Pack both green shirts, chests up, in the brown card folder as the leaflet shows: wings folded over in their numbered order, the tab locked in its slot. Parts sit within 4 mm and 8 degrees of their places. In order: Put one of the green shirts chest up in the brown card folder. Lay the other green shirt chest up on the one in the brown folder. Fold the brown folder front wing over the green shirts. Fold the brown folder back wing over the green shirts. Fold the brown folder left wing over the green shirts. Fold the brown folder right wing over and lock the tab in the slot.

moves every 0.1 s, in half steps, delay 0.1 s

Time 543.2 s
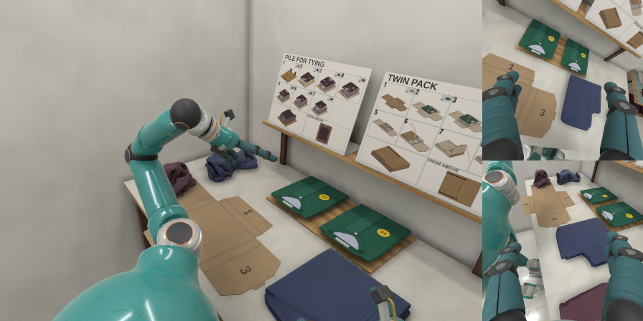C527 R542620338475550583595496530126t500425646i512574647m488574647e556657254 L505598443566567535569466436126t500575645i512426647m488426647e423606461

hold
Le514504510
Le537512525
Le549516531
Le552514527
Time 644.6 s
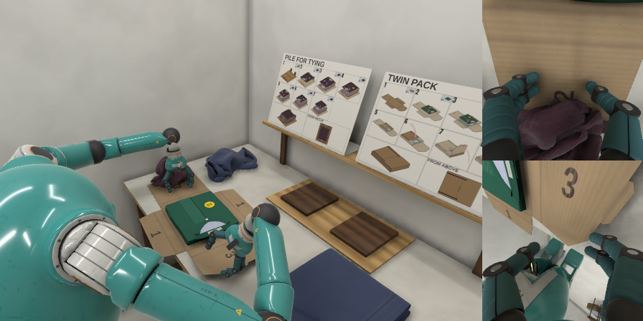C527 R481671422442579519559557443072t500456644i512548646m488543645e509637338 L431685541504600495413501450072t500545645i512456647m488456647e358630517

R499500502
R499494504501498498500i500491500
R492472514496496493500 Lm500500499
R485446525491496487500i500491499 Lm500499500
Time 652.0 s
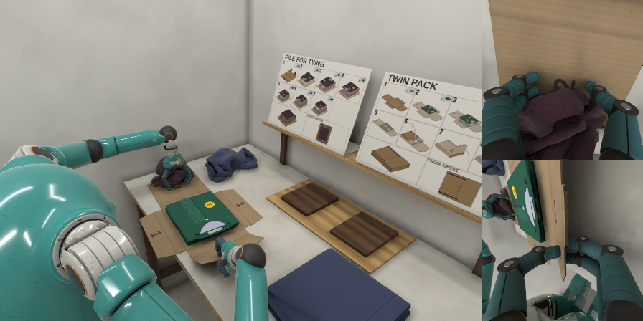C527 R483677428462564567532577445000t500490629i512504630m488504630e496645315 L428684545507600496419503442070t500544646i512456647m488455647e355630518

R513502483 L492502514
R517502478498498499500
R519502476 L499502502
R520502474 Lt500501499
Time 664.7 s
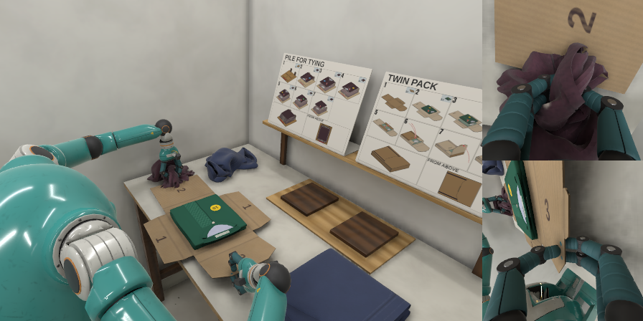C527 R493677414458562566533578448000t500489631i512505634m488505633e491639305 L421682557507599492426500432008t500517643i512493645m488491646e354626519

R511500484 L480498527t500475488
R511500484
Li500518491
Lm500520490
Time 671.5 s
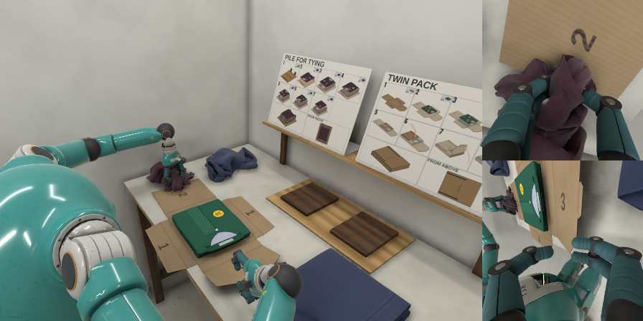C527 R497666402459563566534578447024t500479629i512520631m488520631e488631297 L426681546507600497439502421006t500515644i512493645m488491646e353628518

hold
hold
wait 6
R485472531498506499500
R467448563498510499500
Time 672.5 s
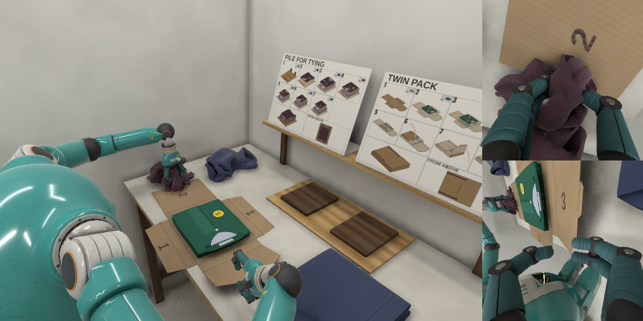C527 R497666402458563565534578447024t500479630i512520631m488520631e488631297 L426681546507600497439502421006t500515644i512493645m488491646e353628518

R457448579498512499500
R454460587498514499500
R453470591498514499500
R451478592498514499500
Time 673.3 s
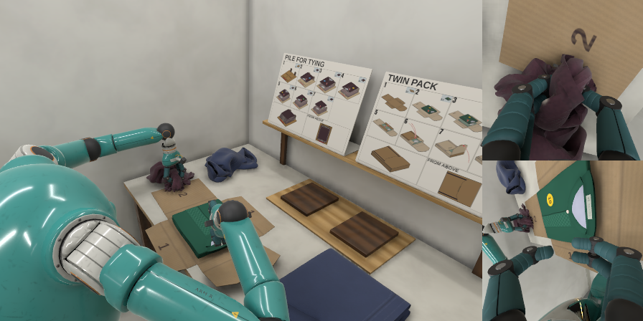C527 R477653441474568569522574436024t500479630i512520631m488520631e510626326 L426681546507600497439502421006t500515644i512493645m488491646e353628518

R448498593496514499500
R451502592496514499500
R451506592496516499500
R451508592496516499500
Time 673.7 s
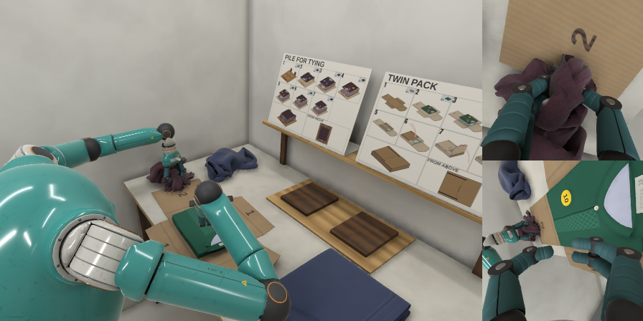C527 R467653459481569570516572433024t500479630i512520631m488520631e512638357 L426681546507600497439502421006t500515644i512493645m488491646e353628518

R451510592498514499500
R449514590498514499500
R449518590497514497500
R451520590497514497500
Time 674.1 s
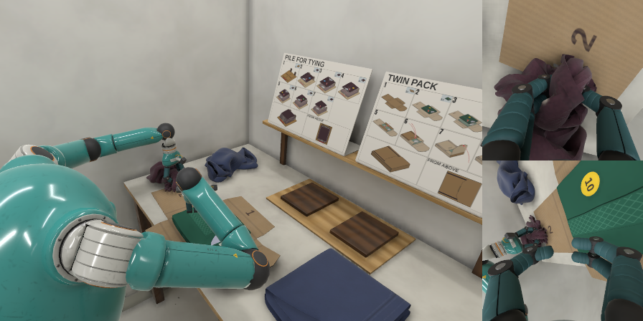C527 R455656482490572569508570429024t500479630i512520631m488520631e504644384 L426681546507600497439502421006t500515644i512493645m488491646e353628518

R452524588498514499500
R452528586498512499500
R454532587498510499500
R455538585498510499500
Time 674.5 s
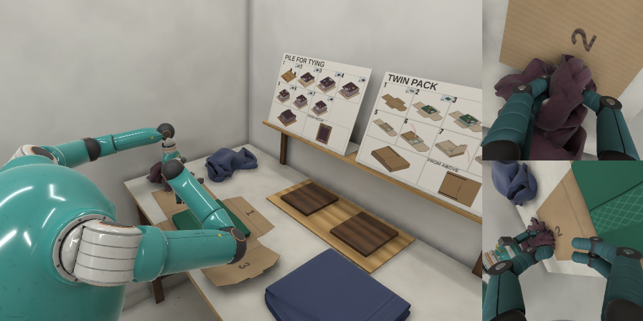C527 R445662502498573568501568427024t500479630i512520631m488520631e490644405 L426681546507600497439502421006t500515644i512493645m488491646e353628518

R455544583498510499500
R457550579501510498500
R459560571501506498500e439486547
R465564563500504500500e449478540
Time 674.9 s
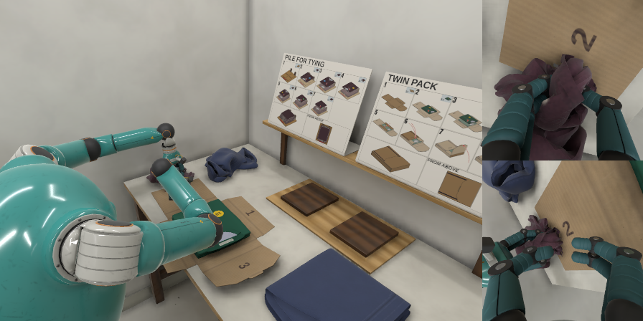C527 R435672520504574567496567426024t500479630i512520631m488520631e474643419 L426681546507600497439502421006t500515644i512493645m488491646e353628518

R483540537
R495514511
hold
hold
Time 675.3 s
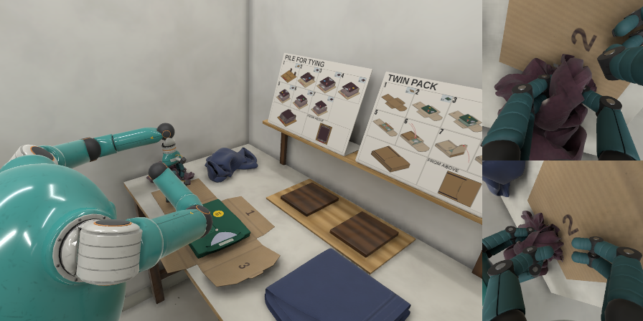C527 R431679527505574567495567426024t500479630i512520631m488520631e467640424 L426681546507600497439502421006t500515644i512493645m488491646e353628518

hold
hold
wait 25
R500504500
R500508500
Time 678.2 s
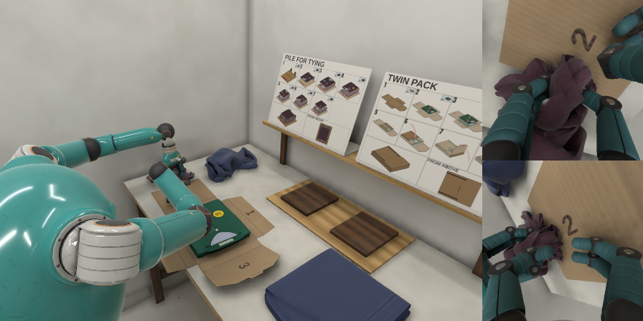C527 R431679526504574567495567426024t500479630i512520631m488520631e467641424 L426681546507600497439502421006t500515644i512493645m488491646e353628518

R500510500
R500510500e504496501
R500512500e504494501
R502512501e504494501
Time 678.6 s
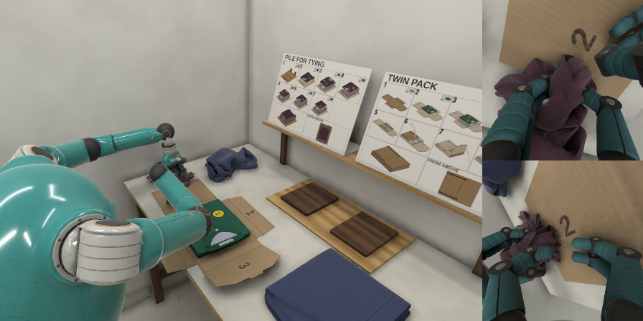C527 R431681526504574567495567426024t500479630i512520631m488520631e467641424 L426681546507600497439502421006t500515644i512493645m488491646e353628518

R500512500e504494501
R502516501
R499500502
R501498502
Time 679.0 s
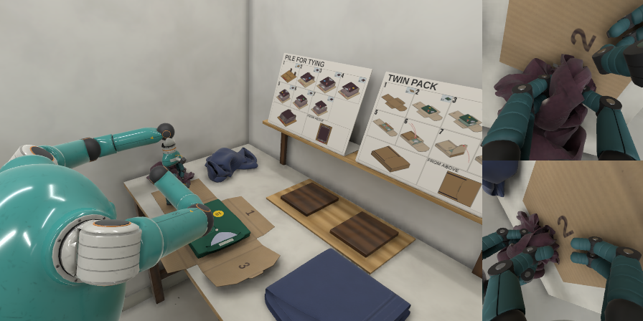C527 R431683526504575567495567426022t500479630i512519630m488518630e468639424 L426681546507600497439502421006t500515644i512493645m488491646e353628518

Rm500503501
Rm500502501
Rm500502501
hold
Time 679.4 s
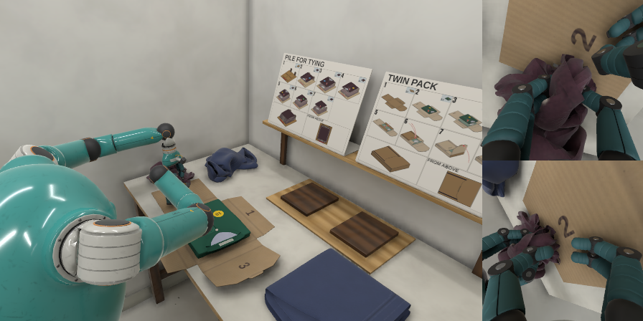C527 R431682527504575566495567426024t500479630i512520630m488519630e468639425 L426681546507600497439502421006t500515644i512493645m488491646e353628518

Rm500502501
R500504500
R500506500 L500500500
R500506500m500503501
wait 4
Ri500501501m500504501 L502498499
L505496497
L507494496500502500500
L510492495498502501500
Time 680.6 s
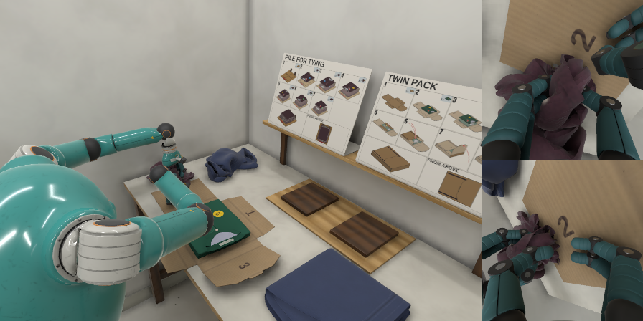C527 R431682527504575566495566425023t500479630i512520630m488519630e467639425 L426681546507600497439502421006t500515644i512493645m488491646e353628518

L510492493
Rm500505502 L508490494
L505488495
R500508500 L505488497
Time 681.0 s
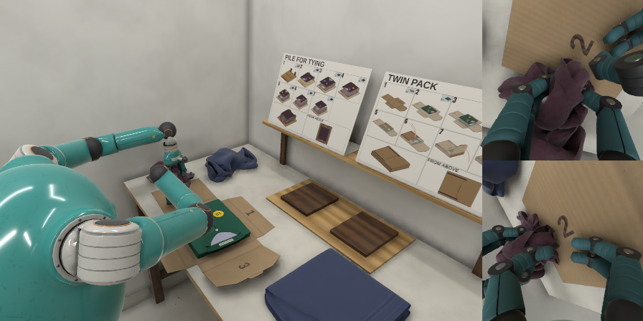C527 R431682527504575566495566425024t500479630i512520631m488519630e468639425 L428679545506600496438501421006t500515644i512493646m488491646e355627518

L502488499
L502486499
Rm500506502 L502484499
Ri500502501 L502484499
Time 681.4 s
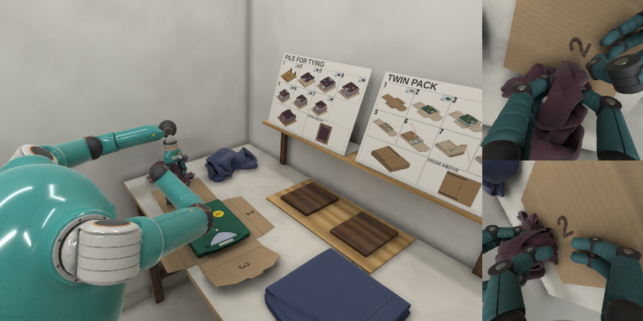C527 R431682526504575566495566425023t500479630i512519631m488519630e468639425 L428677544506600496438501421006t500515644i512493646m488492646e355627519

L502486499
Rm500507503 L502486499
L502484501
L502480501
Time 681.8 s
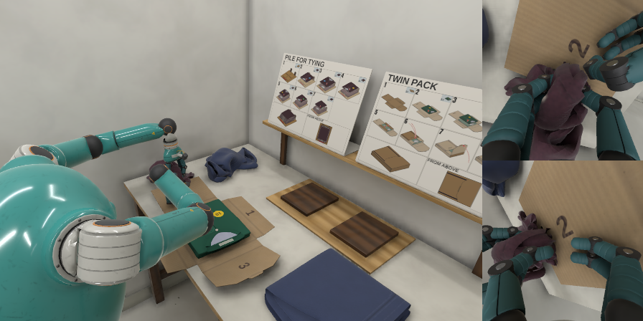C527 R431682526504575566495566425023t500479630i512519631m488518630e468639425 L428675544506600496438501421006t500515644i512492646m488492646e355626519

L500480500
Rm500508504 L500482500
L502484501i500520489
Rm500509504 L501484502
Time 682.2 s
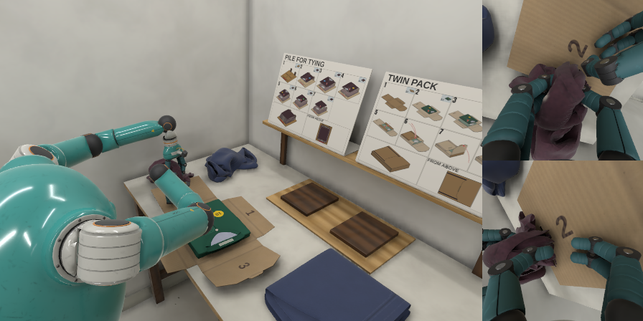C527 R431681526504575566495566425023t500479630i512520631m488518630e468638425 L428672544506600496438501421006t500515644i512492646m488492646e355624519

L499482502
Ri500502500 L499484502m500521489
R500500500500500500500m500509504 L502498501
Ri500501500m500502501
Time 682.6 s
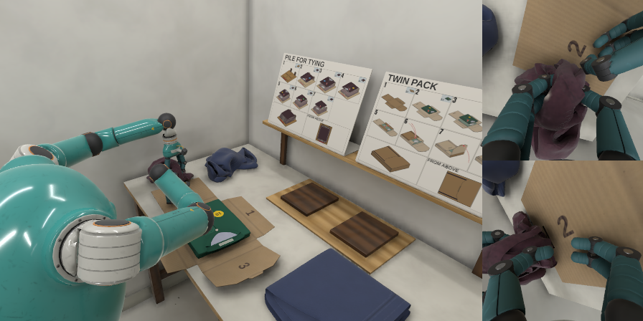C527 R432682526504576565495566425025t500479630i512520631m488522632e468639425 L429669544507600496438501421006t500515644i512493645m488491646e355623520

Ri500499500m500499499 L498510499
Rm500495497
hold
Rm500497498
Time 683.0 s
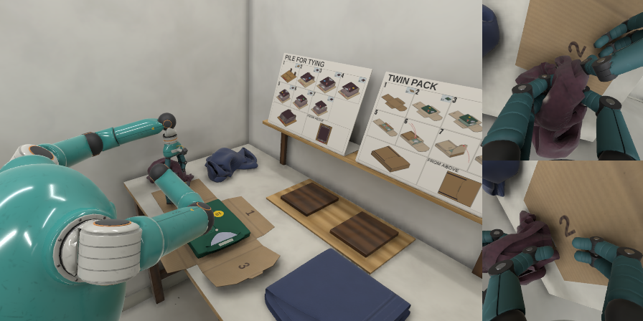C527 R431681526504575566495566425026t500479629i512521631m488524632e468638425 L429670544506600496438501421006t500515644i512493645m488491646e355623520

Rm500498499
hold
Rm500499500
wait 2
R500502500 L498498501500502500500
R500506500 L496496505
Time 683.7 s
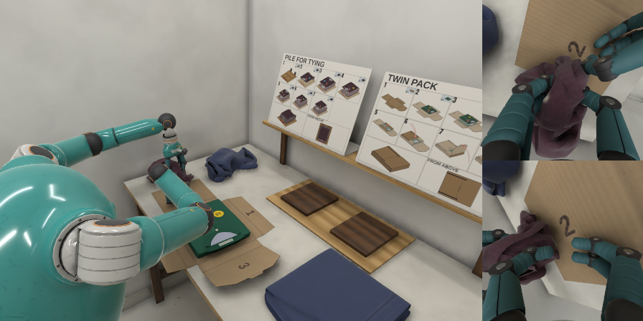C527 R431681526504575566495566425024t500479630i512520631m488520630e468638425 L429670544506600496438501422006t500515644i512493645m488491646e355623520

R499506502502500501500 L495494509
R499506502 L493492509
R500506500 L493494509
R500504500501502498500 L495500509
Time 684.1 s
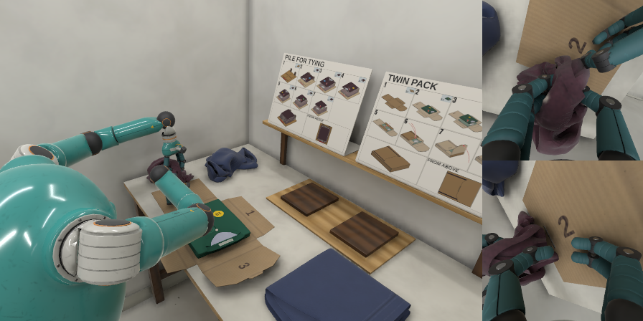C527 R431682527504575566495567426024t500479630i512520631m488520630e468639425 L427669545506600496437501422006t500515644i512493645m488491646e355622520

L495502509
L495498511
Ri500501500m500502501 L495496511
L495496509
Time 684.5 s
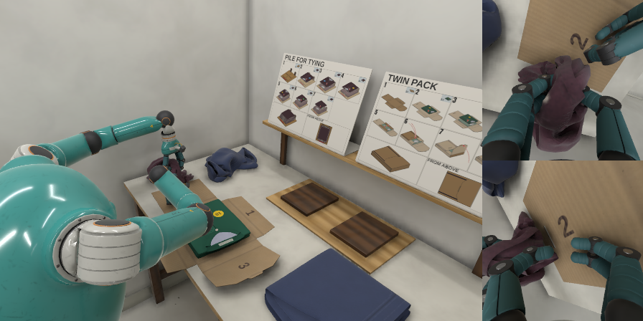C527 R431682527505575566495566425023t500479630i512519631m488519630e467639425 L426668548506600496437501422006t500515644i512493645m488491646e354622520

L493496509
L493496510
Rm500502501 L495498511
L495500511
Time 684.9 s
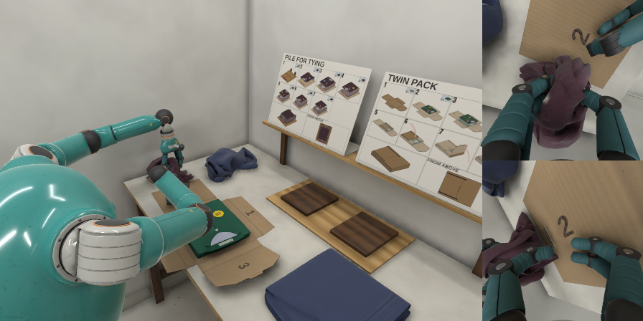C527 R431682527505575566495566425023t500479630i512519630m488519630e467639425 L425667550506600496437501422006t500515644i512493645m488491646e354621520

Rm500503501 L495498511
L495498509
L495498509
Ri500501500
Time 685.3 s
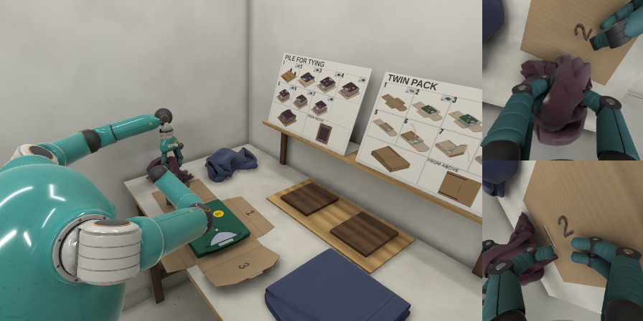C527 R431682527505575566495566425023t500479630i512520630m488519630e467639425 L424667552506600496437501422006t500515644i512493645m488491646e354621520

Rm500503502
hold
Ri500502501
Rm500503501
hold
L499498504
Ri500501500 L498494516
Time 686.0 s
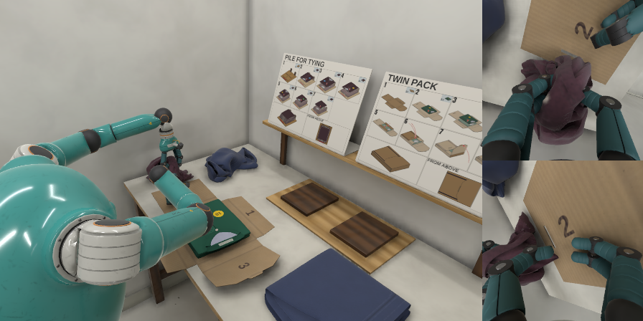C527 R431682527505575566495566425024t500479630i512520631m488520631e467639425 L423667552506600496437501422006t500515644i512493645m488491646e354620520

L494490527502500501500
L494492536
L492496541
L494500544
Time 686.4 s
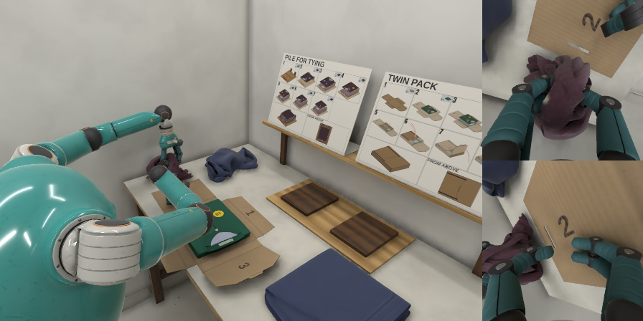C527 R431682527505575566495566425024t500479629i512520631m488520631e467639425 L422666558506600496437501422006t500515644i512493645m488491646e355619521

L495506540
Ri500500501 L496516530
L498524522
Rm500502500 L500528515
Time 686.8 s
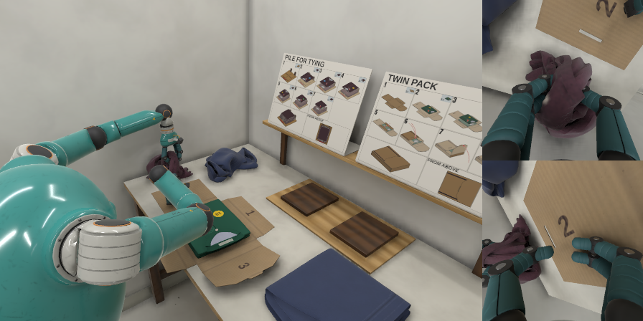C527 R431682527505575566495566425024t500479629i512521631m488520631e467639425 L421668566506600496437501422006t500515644i512493645m488491646e359617521

L500526508
Ri500500499 L499516504
hold
hold
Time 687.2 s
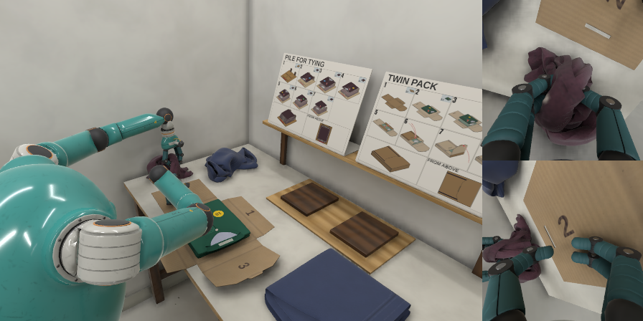C527 R431682527505575566495566425024t500479629i512520630m488520630e467639425 L421672567506600496437501422006t500515644i512493645m488491646e361619520

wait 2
R519466491500488494500t500497500i500503500m500505501 L499508502
R538434484499478487500t500490500i500511500m500514501 L499514502t500480491i500515493m500516492
R549432483499472483500i500510500m500510500 L500510500t500496498i500497499m500499498
R551452483497468480500m500506500 L500506500t500516502i500477501m500479501
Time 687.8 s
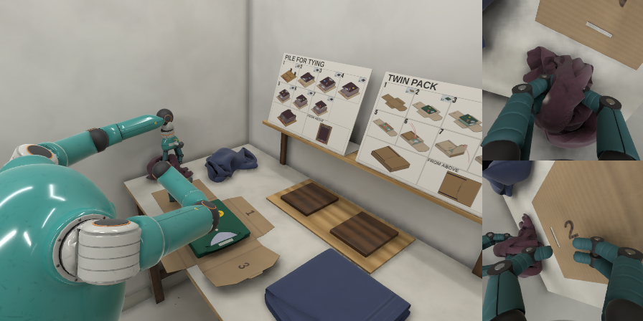C527 R435675525503575566504566425031t500476630i512523630m488525631e474635424 L421674568506600496437501422006t500515644i512493645m488491646e361619520

R554466484495468480500i500503500 Lt500520502i500475501m500476501
R554474486495468480500 L500500500t500522501i500474500m500475500
R553478488497468480500 L500496500t500512500i500488500m500488500
R556484487497468480500 L500490500t500503500i500496500m500497500
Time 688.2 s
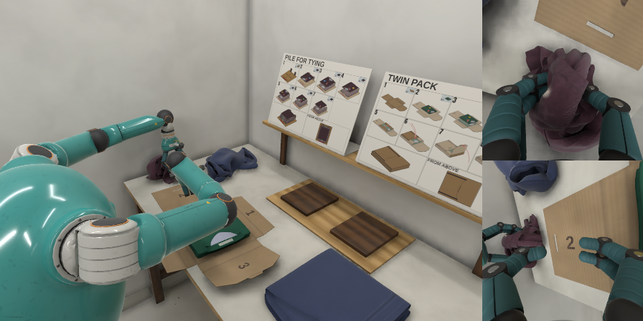C527 R447666521498576565532562428045t500469629i512530630m488531631e485627420 L421674568506600496437501422045t500532645i512470647m488470647e361620520

R556486487497468480500 L500470500i500501500
R553490488495468480500 L500452500t500491499i500506499m500507499
R553492488495468480500 L501438498t500485497i500512498m500511498
R555494489497468480500 L500430494t500483496i500513498m500513497
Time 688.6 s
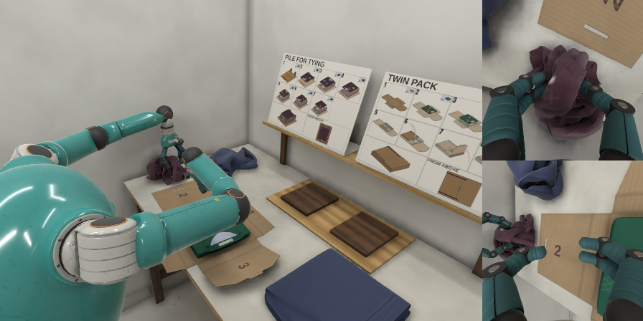C527 R457663519494578563554555437045t500469629i512530630m488531631e493621415 L421670568506600496437501422052t500536645i512466646m488466647e361617521

R555498489497468480500 L500424485t500492498i500506499m500506499
R553500488495468480500 L503420474t500505501i500496501m500497501
R553502488495468480500 L506424456t500521503i500482502m500482502e480460505
R551502490497470480500 L508438442t500522503i500481502m500480502e474460503
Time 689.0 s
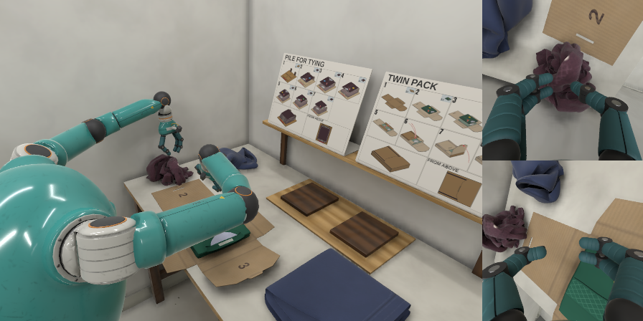C527 R470662516491581559578542454045t500469629i512530630m488531631e498616411 L421651564506600497437501422028t500522643i512476645m488477645e359610522

R531502492499482489500 L503466459i500485501e483476501
hold
hold
hold
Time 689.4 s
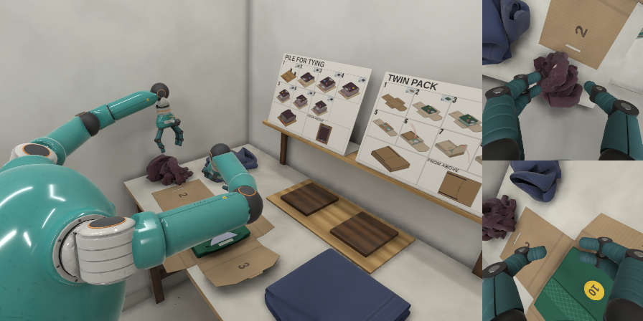C527 R477662514490582557587535465045t500469629i512530630m488531631e500615409 L422642556506600497437502422066t500542645i512459647m488459647e356604522

hold
R500500500
hold
hold
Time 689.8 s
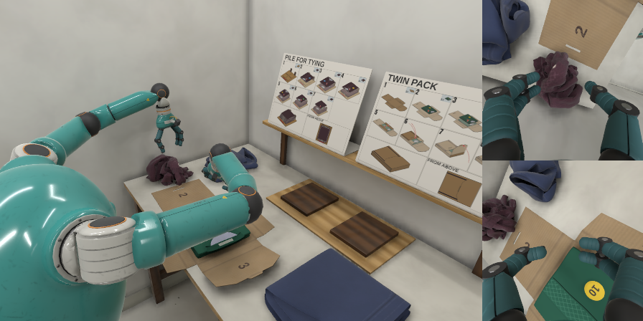C527 R477662514490582556587535465045t500469629i512530630m488531631e500615409 L422643557506600497437501422069t500544646i512457647m488457647e356604522

hold
Lt500503500i500498500m500498500
Lt500511503i500490502m500490502
Lt500521503i500480502m500480502
Lt500525501i500478501m500478501
Lt500520498i500479498m500479498
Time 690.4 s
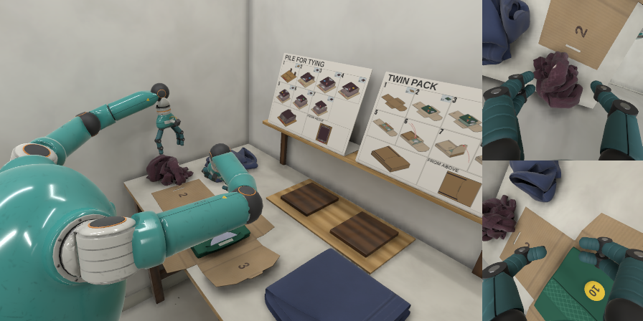C527 R477662514490582556587535465045t500469629i512530630m488531631e500615409 L422643557506600497437501422097t500558649i512444649m488444649e356604522

Lt500512497i500486497m500486497
Lt500506498i500492498m500492498
hold
Lt500500499i500501500m500501500
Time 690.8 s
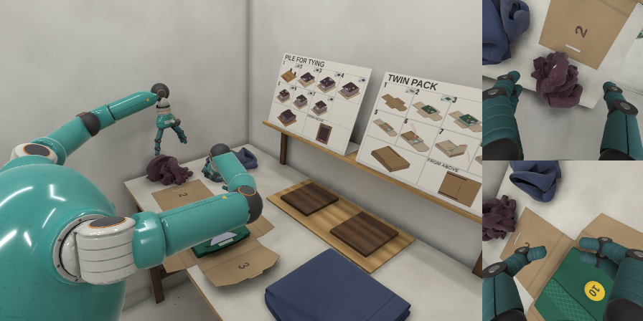C527 R477662514490582556587535465045t500469629i512530630m488531631e500615409 L422643557506600497437501422126t500574646i512427647m488427647e356604522

R511502497499494496500 L505502474496502499500t500490500i500510500m500510500
R528508496499484489500 L513506433492504498500t500488500i500512500m500512500
R540510493498478487500 L514512408490506497500t500489500i500511500m500511500
R540510491498476485500 L512514401489508495500t500492500i500511500m500511500
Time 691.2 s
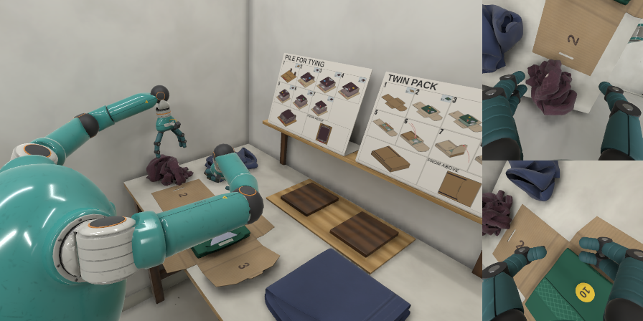C527 R481664513489583555591530472045t500469629i512530630m488531631e501615409 L424644547507600493436499423111t500565646i512437647m488437647e354605522

R540510493498476485500 L510518401487510494500t500494500i500511500m500511500
R540512493498478485500 L505520402487510496500t500494500i500511500m500511500
R540512493498478485500 L505520402487508496500t500494500i500511500m500511500
R540512491496476486500 L505520402487508494500t500493499i500509498m500510498
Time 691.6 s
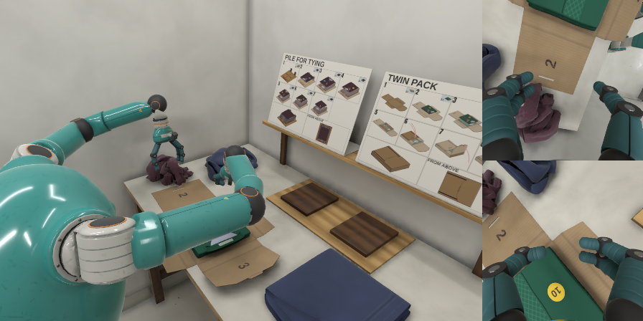C527 R490666511490585552598519489045t500469629i512530630m488531631e502615407 L426648525510598485431496428091t500557646i512449647m488449647e349610522

R540514491496476486500 L503522403487510494500t500493500i500504500m500504500
R540516493498476485500 L502524405487510496500t500492500i500503499m500503499
R540524493498476485500 L503526403487508496500t500498500i500502500m500502500
R540534493498478485500 L502528405487508494500t500495500i500509499m500509499
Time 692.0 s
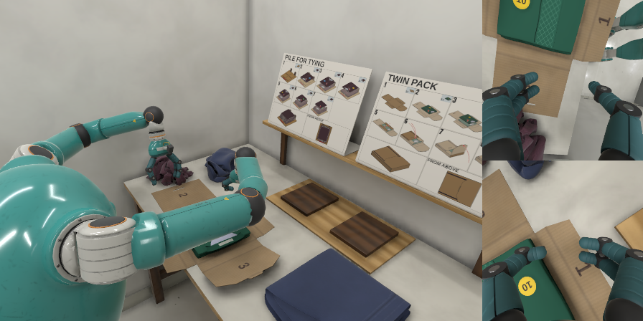C527 R498669510489587549599510505045t500469629i512530630m488531631e502615407 L427652507512596477426493433077t500550646i512455646m488455646e347615521

R531550494498482487500 L502528407487510494500t500499499i500501499m500501499
R522566496498486491500 L502530407488510497500t500496498
R513554498499492496500 L502534407488508497500t500490499i500505499m500505499
R504524499 L501536409487508494500t500498500i500499500m500499500
